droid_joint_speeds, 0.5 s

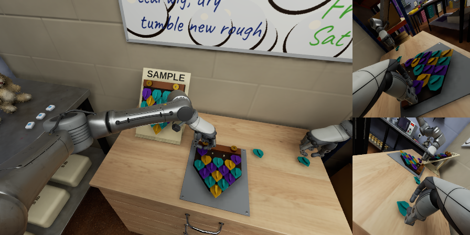R joints 69 72 -118 58 -10 67 55, 580 -485 47, -5 5 -100, 5 100 5, 5, tips 17 36 122, 19 66 124, 7 47 80, -11 43 71. L joints 59 28 -64 95 83 -60 -23, 573 -62 50, -8 1 -100, 6 100 1, 0, tips 18 -41 122, 19 -59 123, 7 -48 68, -11 -47 60. Torso joints 734. Base. Camera 139 5 637, 72 7 -69, 9 -100 0

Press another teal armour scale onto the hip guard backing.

[0.00, 0.00, 0.00, 0.00, 0.00, 0.00, 0.00, 0.96, 0.000, 0.000, 0.000, 0.000, 0.000, 0.000, 0.000, 0.000, 0.000, 0.000, 0.000, 0.000, 0.00, 0.00, 0.00, 0.00, 0.00, 0.00, 0.00, 1.00, -0.002, 0.001, 0.001, 0.000, 0.000, 0.000, 0.000, 0.000, 0.000, 0.000, 0.000, 0.000, 0.000, 0.000, 0.000, 0.000]
